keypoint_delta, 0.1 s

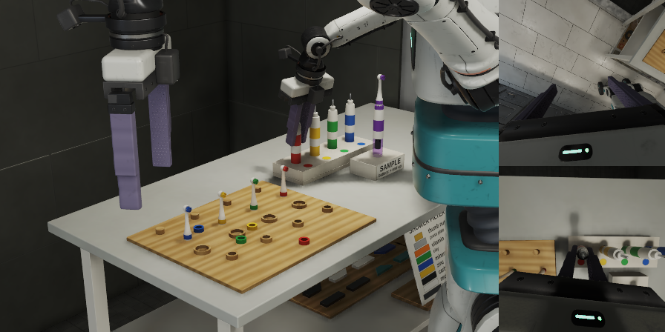R 100 669 1920, -17 96 21, 79 0 61, 24. L -135 377 954, 0 100 0, 17 0 99, 128. Base. Camera 769, -1 36 93, 100 2 0

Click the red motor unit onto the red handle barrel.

R500501501484500486516500511 L500500500 B500500500
